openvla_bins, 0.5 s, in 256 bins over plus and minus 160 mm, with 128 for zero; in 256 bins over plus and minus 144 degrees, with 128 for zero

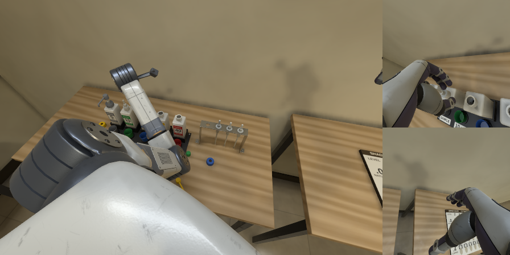R 417 -130 356, 0 61 79, 69 -57 44, 96, tips 15 -12 123, 21 106 124, 4 106 125, -13 107 122, -28 104 102. L -254 -139 760, -4 56 82, 43 76 -50, 23, tips 15 -28 124, 23 -66 126, 6 -66 125, -10 -40 66, -22 -39 60. Base. Head 44 52. Camera 774, 0 -61 -79

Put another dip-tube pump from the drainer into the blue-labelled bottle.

128 128 128 128 128 128 255 128 128 128 128 128 128 128 128 128 128 128 128 128 128 128 236 151 114 128 131 131 67 128 128 128 128 128 128 128 128 128 128 128 128 128 128 128 128 128 128 128 128
